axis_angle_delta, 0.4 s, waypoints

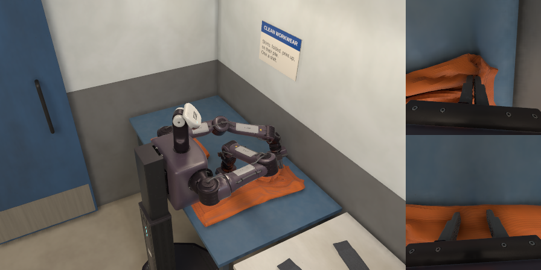R 351 98 819, 0 20 -98, 100 2 0, 48. L 719 35 820, 22 -26 -94, 90 -33 30, 3. Base. Camera -459 -1181 2237, 38 72 -58, 88 -48 -1

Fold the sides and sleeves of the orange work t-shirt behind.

right position: -0.2 -0.1 1.8; rotation: 0.00 0.12 0.99 0.5; gripper: 5.4
left position: 0.0 0.0 -0.3; gripper: 0.6
base: 0.0 0.0 0.0
